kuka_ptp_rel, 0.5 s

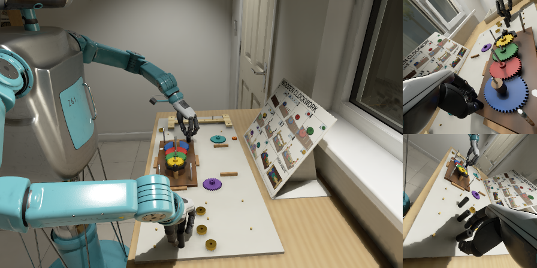R joints 39 68 -44 86 103 -58 -59, 454 -383 51, 0 0 -100, 50 87 0, 30, tips 15 24 124, 24 69 125, 6 70 125. L joints 64 48 -79 109 49 -46 27, 485 137 61, 5 -4 -100, -76 64 -6, 8, tips 15 -34 124, 24 -56 125, 6 -58 125. Torso joints 360. Base. Camera 480 -863 564, 5 89 -45, 100 -6 -1

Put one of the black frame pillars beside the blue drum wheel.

R: PTP_REL {A1 -0.03, A2 0.05, A3 0.01, A4 0.06, A5 0.02, A6 0.03, A7 0.01}
R: GRIP(15.0)
R: SET_thumb({thumb_x 0.1, thumb_y 4.1, thumb_z 0.0})
R: SET_index({index_x 0.0, index_y -7.9, index_z 0.1})
R: SET_middle({middle_x 0.0, middle_y -6.3, middle_z 0.0})
L: PTP_REL {A1 0.00, A2 0.02, A3 0.01, A4 0.06, A5 -0.03, A6 -0.02, A7 0.03}
L: GRIP(15.1)
L: SET_thumb({thumb_x -3.8, thumb_y 17.1, thumb_z 4.5})
L: SET_index({index_x 2.2, index_y -12.9, index_z 3.6})
L: SET_middle({middle_x 0.1, middle_y -9.7, middle_z 2.4})
